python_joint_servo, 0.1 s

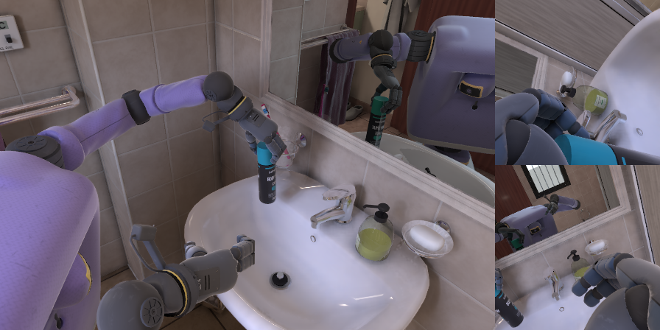R joints 86 35 -55 125 -121 62 -72, 489 7 1082, -8 87 -48, 100 6 -5, 65, tips 17 1 107, 26 82 106, 7 82 106. L joints 96 66 -62 101 78 -68 -10, 603 361 1028, 29 21 -93, -77 63 -10, 42, tips 17 -4 106, 26 -61 106, 7 -61 106. Torso joints 229. Camera 524 -414 1531, 3 82 -57, 100 -3 1
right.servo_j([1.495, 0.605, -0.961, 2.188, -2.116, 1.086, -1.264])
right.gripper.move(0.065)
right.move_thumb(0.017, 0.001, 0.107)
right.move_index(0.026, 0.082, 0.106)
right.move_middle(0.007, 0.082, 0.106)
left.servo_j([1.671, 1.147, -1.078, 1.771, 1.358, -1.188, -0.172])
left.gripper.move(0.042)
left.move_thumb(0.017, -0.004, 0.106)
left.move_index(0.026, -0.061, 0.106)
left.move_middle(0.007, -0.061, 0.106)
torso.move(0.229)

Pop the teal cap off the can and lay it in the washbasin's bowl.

right.servo_j([1.393, 0.562, -1.008, 2.070, -2.158, 0.918, -1.383])
right.gripper.move(0.072)
right.move_thumb(0.017, -0.003, 0.106)
right.move_index(0.026, 0.084, 0.107)
right.move_middle(0.007, 0.084, 0.107)
left.servo_j([1.680, 1.113, -1.077, 1.814, 1.479, -1.173, -0.298])
left.gripper.move(0.027)
left.move_thumb(0.017, -0.028, 0.103)
left.move_index(0.026, -0.044, 0.100)
left.move_middle(0.007, -0.052, 0.104)
